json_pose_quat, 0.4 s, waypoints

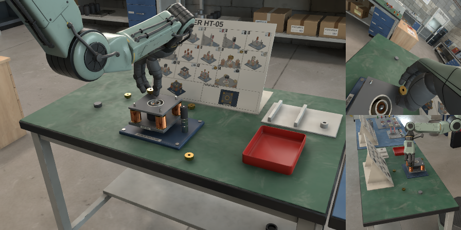R 577 204 111, 1 0 -100, 2 100 0, 29, tips 19 32 149, 30 80 150, 8 81 150, -13 48 79. Base. Camera -84 -589 565, 61 64 -47, 71 -71 -5
{"arm": {"position": [0.577, 0.204, 0.111], "rotation": [0.004, 0.011, 1.000, 0.001], "gripper": 0.029, "thumb": [0.019, 0.032, 0.149], "index": [0.030, 0.080, 0.150], "middle": [0.008, 0.081, 0.150], "ring": [-0.013, 0.048, 0.079]}, "base": [0.000, 0.000, 0.000]}

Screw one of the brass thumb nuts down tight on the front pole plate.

{"arm": {"position": [0.577, 0.204, 0.112], "rotation": [0.001, -0.262, 0.965, -0.001], "gripper": 0.028, "middle": [0.008, 0.080, 0.150], "ring": [-0.013, 0.049, 0.078]}, "base": [-0.001, 0.000, 0.000]}
